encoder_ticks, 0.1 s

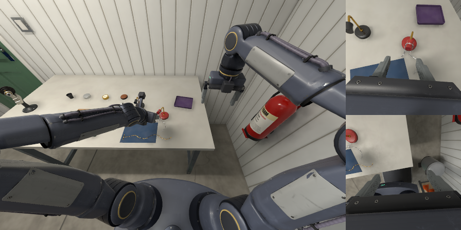R joints -18 17 13 76 -21 98 29, 425 -133 273, 0 0 -100, 0 -100 0, 110. L joints -7 1 5 130 -56 19 42, 441 173 117, 64 -13 -75, -19 -98 0, 60. Torso joints 389. Camera 49 10 600, 65 8 -76, 12 -99 0
1847,2242,2194,2908,1808,3161,2381,110,1966,2054,2104,3523,1412,2266,2531,60,389

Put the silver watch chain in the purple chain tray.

1847,2241,2194,2909,1808,3160,2381,110,1952,2097,2095,3550,1151,2226,2793,60,389
